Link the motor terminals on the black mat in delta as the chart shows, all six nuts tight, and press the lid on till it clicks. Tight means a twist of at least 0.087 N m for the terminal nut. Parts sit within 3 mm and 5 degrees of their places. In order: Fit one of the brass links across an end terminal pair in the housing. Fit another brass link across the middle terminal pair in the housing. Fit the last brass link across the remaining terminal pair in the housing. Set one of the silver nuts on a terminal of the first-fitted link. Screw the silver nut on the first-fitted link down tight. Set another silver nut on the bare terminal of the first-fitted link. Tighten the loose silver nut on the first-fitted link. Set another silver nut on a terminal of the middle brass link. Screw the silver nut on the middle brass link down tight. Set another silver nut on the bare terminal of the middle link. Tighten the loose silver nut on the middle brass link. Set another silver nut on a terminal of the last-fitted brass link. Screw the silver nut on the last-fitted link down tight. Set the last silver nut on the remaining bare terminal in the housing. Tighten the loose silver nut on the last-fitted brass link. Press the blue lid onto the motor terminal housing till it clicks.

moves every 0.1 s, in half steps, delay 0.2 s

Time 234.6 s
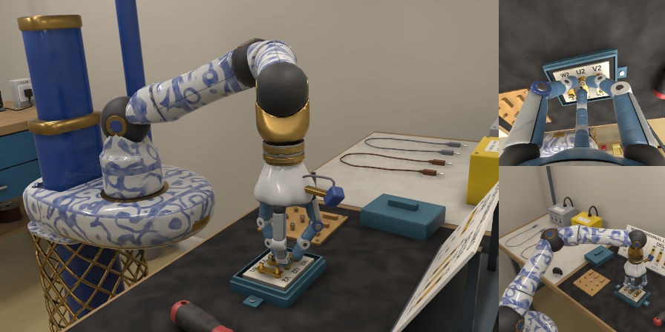C518 R509587413500600500410500457014t500485647i513508647m487507647e501521494

R498500498500388500500e490480496
R500498498500386500500
R500500500500386502500e488478496
R500498500500386500500
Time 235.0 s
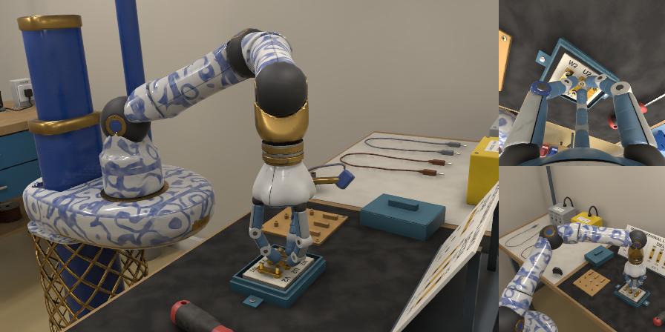C518 R509587413500600500470500405014t500485647i513508647m487507647e499516493

R500500500500386500500e486478496
R500498500500386500500
R500500500500388502500
R500500500500386500500e482478494
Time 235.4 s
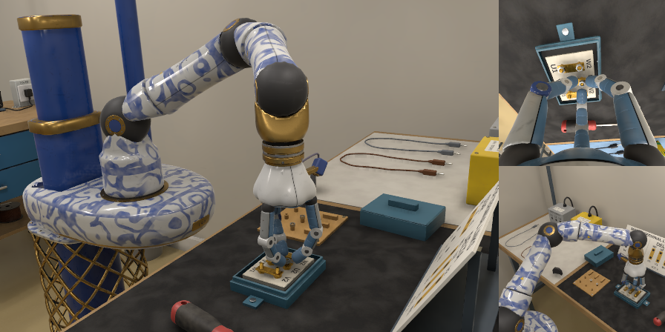C518 R509587413500600500549500413014t500485647i513508647m487507647e496511492

R500500500500386500500
R500498500500386500500
R498498498500386500500e480478490
R500498500500386500500
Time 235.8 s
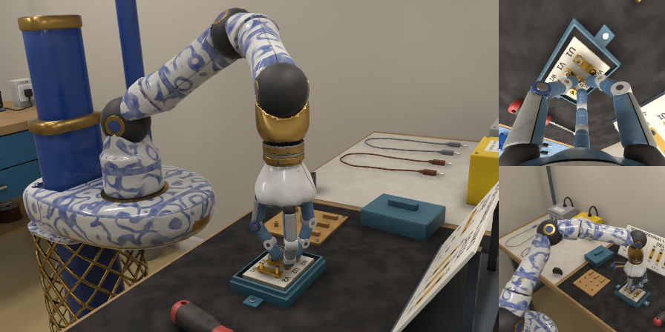C518 R509587413500600500597500476014t500485647i513508647m487507647e491506490

R500500500500386502500
R500500500498386502500e480480490
R500500500500388500500
R500500500500388500500e480482490
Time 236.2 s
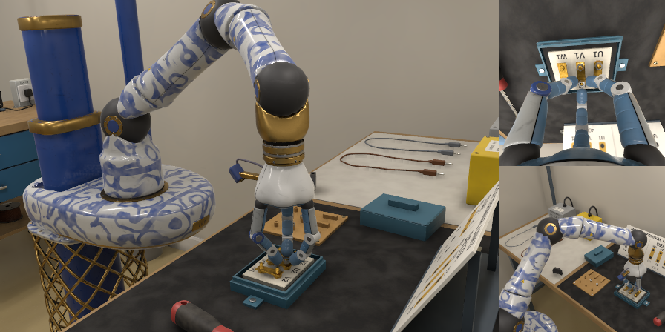C518 R509587413500600500583500555014t500485647i513508647m487507647e487501488

R498500498500394500500
R500500500500432500500
R500498500500472500500
hold
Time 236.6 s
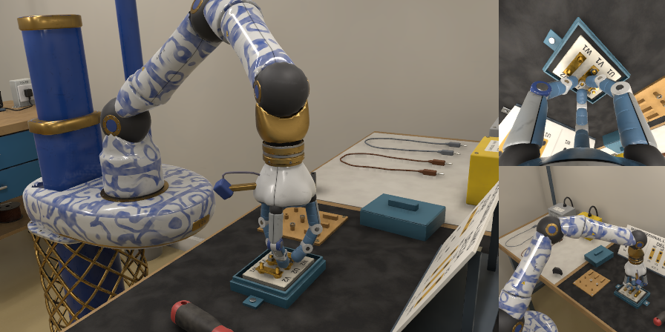C518 R509587413500600500529500596014t500485647i513508647m487507647e483498486

hold
R500500500500518500500t500503500i498499500m503499500
R500500502500532500500t500505500i496498500m504497500
R500502502500524500500t500505500i496498500m505497500
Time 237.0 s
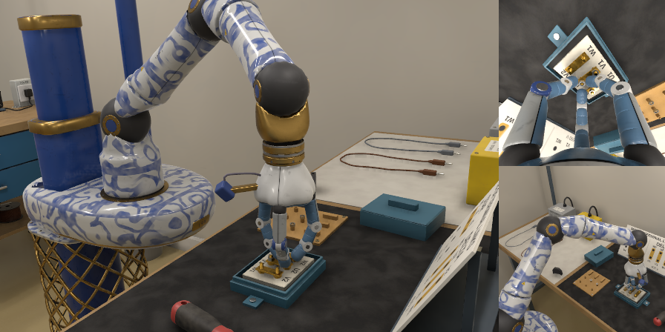C518 R509587413500600500530500595014t500485647i513507647m487507647e483498486

R500504500500512500500t500505500i496498500m505497500
R500506500500518500500t500501500i495497500m505497500
R500506500500534500500i499500500m502499499e514512506
R500506500500564500500t500504498i495497497m506496496
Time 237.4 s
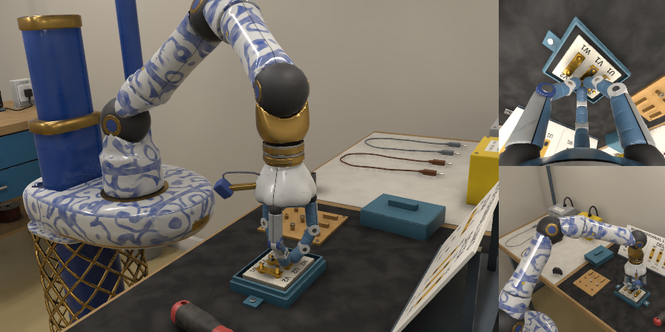C518 R509587413500600500542500591005t500490647i510506647m491505647e483498486

R500506500500594500500t500507496i493496495m508495494
R500506500500608500500t500507497e524522512
R498506502500610500500i493497496m506495496
R500508502502612500500t500503499m505496497e526528512
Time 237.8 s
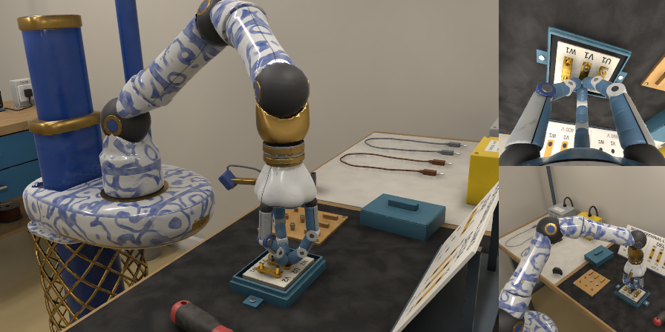C518 R509587413500600500587500550000t500493645i507503645m494504645e487502488

R500508502502612500500t500503499i494497497m507496497e526530510
R500508502500612500500t500504498i493496496m508495496e524528510
R500510502500612500500i492495496m509494495e522526510
R500510502502610498500e520526508
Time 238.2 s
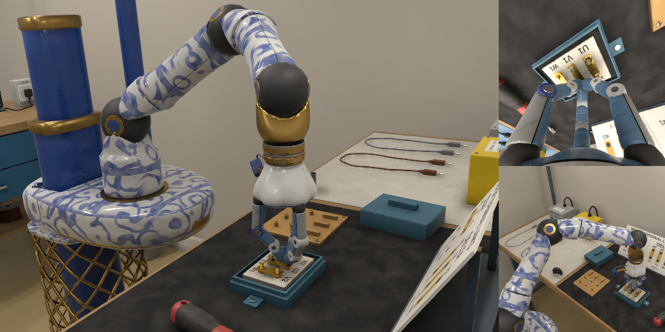C518 R509587413500600499596500472000t500494645i507504645m494504646e492507491

R500510502502612498500t500505497i492495495m509494494e520528506
R500510502502612500500e520530508
R500510502500612500500e520528506
R500510502500610500500e518526506
